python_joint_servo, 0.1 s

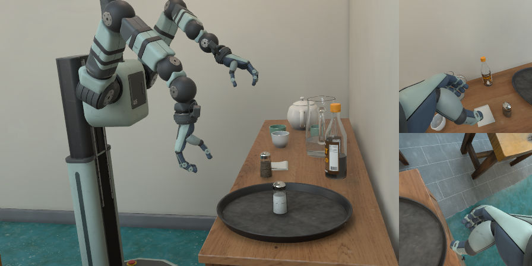R joints 149 20 -19 103 8 -40 132, 467 -414 942, 59 17 -79, -76 -22 -61, 41, tips 12 12 104, 18 66 105, 3 66 105, -11 66 102. L joints 151 8 49 108 38 1 38, 533 -14 1102, 21 -46 -86, -95 -30 -7, 54, tips 12 -6 104, 18 -72 105, 3 -73 105, -11 -73 102. Torso joints 692. Camera 771 -1502 1295, -26 94 -23, 97 25 -8
right.servo_j([2.602, 0.356, -0.333, 1.800, 0.137, -0.696, 2.303])
right.gripper.move(0.041)
right.move_thumb(0.012, 0.012, 0.104)
right.move_index(0.018, 0.066, 0.105)
right.move_middle(0.003, 0.066, 0.105)
right.move_ring(-0.011, 0.066, 0.102)
left.servo_j([2.643, 0.145, 0.853, 1.892, 0.665, 0.009, 0.656])
left.gripper.move(0.054)
left.move_thumb(0.012, -0.006, 0.104)
left.move_index(0.018, -0.072, 0.105)
left.move_middle(0.003, -0.073, 0.105)
left.move_ring(-0.011, -0.073, 0.102)
torso.move(0.692)

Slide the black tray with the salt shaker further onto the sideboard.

right.servo_j([2.622, 0.350, -0.340, 1.804, 0.141, -0.715, 2.298])
right.gripper.move(0.040)
right.move_thumb(0.012, 0.013, 0.104)
right.move_middle(0.003, 0.065, 0.105)
left.servo_j([2.642, 0.143, 0.853, 1.890, 0.665, 0.009, 0.655])
left.move_index(0.018, -0.073, 0.105)
